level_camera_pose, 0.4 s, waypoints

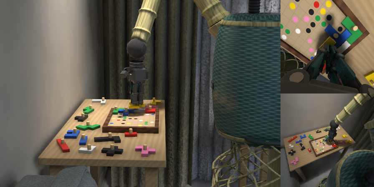R -15 421 1731, 0 100 -1, -38 1 92, 6. Camera 502, 0 22 98, 100 0 0
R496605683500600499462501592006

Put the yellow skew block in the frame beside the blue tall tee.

R496610683500600499460501592000
